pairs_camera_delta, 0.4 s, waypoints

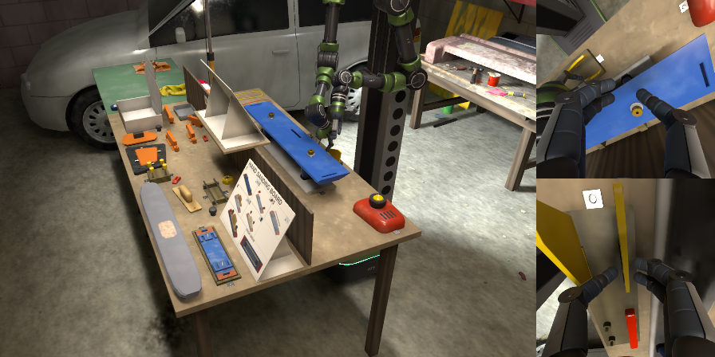R 263 -127 2263, -7 86 51, -91 15 -38, 20, tips 0 -19 145, 12 18 146, -12 18 146. L 298 -199 2025, 1 84 55, -28 53 -80, 29, tips 0 23 145, 12 -22 147, -12 -22 147. Base. Camera 1154, -1 -84 -54

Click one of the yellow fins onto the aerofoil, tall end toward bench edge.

R: position x=+0 y=+0 z=+0 grip=-13 thumb thumb_x=+0 thumb_y=+6 thumb_z=+0 index index_x=+0 index_y=-5 index_z=+0 middle middle_x=+0 middle_y=-8 middle_z=+0 | L: position x=+1 y=+0 z=+0 rotation rx=-0.1 ry=+0.3 rz=+0.2 grip=+1 thumb thumb_x=+0 thumb_y=-1 thumb_z=+0 index index_x=+0 index_y=+1 index_z=+0 middle middle_x=+0 middle_y=+0 middle_z=+0 | base forward=+0 left=-1 turn_left=+0.0
